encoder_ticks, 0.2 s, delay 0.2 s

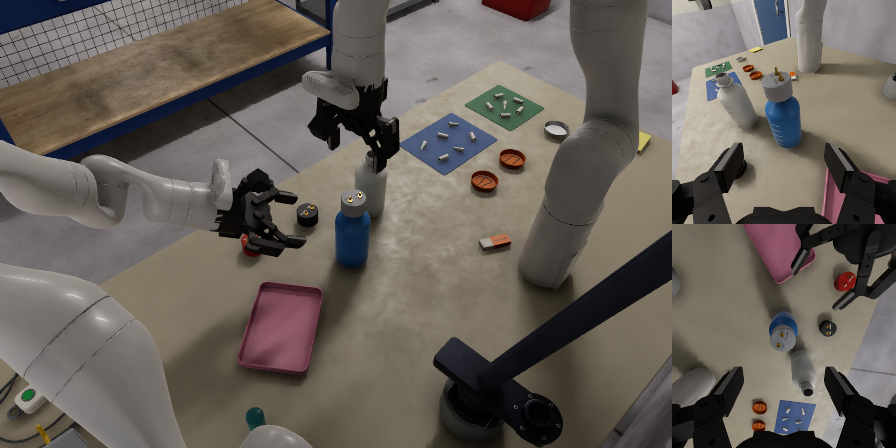R joints -3 19 -53 102 16 68 38, 348 -102 257, 0 0 -100, 100 7 0, 85. L joints -12 59 -39 97 -34 56 140, 399 -4 138, -45 -77 -45, -82 56 -14, 85. Camera -80 389 796, 47 -49 -74, -72 -69 0
2017,2262,1441,3210,2232,2817,2483,85,1912,2724,1609,3155,1657,2680,3636,85

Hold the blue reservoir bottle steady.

2069,2272,1496,3245,2235,2761,2308,85,1901,2850,1605,3138,1604,2699,3647,85
